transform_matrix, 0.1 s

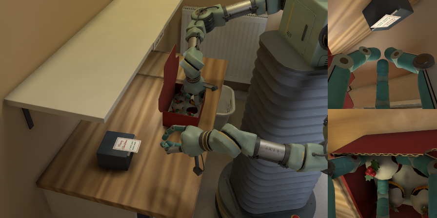R 447 -75 47, -20 -30 -93, 86 40 -31, 45, tips 0 -31 146, 26 15 146, -26 16 147. L 634 290 164, 66 -56 -50, 65 76 0, 8, tips 0 12 147, 10 -6 147, -10 -5 147. Base. Camera 746 988 886, -11 -76 -64, -99 14 1
right matrix: -0.470 0.860 -0.197 0.447 0.864 0.403 -0.302 -0.075 -0.180 -0.312 -0.933 0.047; gripper: 0.045; thumb: 0.000 -0.031 0.146; index: 0.026 0.015 0.146; middle: -0.026 0.016 0.147
left matrix: -0.378 0.650 0.659 0.634 0.326 0.760 -0.563 0.290 -0.867 0.002 -0.499 0.164; gripper: 0.008; thumb: 0.000 0.012 0.147; index: 0.010 -0.006 0.147; middle: -0.010 -0.005 0.147
base: 0.000 0.000 0.000

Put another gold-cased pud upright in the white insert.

right matrix: -0.471 0.860 -0.197 0.447 0.864 0.403 -0.302 -0.075 -0.180 -0.312 -0.933 0.047; gripper: 0.050; thumb: 0.000 -0.034 0.146; index: 0.028 0.017 0.146; middle: -0.027 0.018 0.147
left matrix: -0.378 0.650 0.659 0.634 0.327 0.760 -0.562 0.290 -0.866 0.003 -0.500 0.164; middle: -0.011 -0.006 0.147
